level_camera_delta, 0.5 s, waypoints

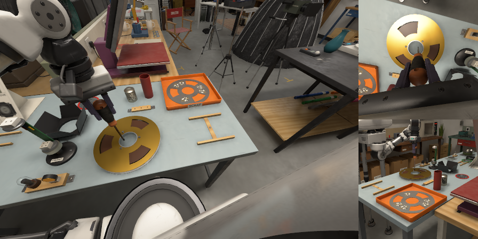R -222 258 249, 0 100 1, -79 0 -61, 31. Base. Camera 455, 0 76 65, 100 0 0

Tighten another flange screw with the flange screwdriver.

R494500496500382499490 B500500500
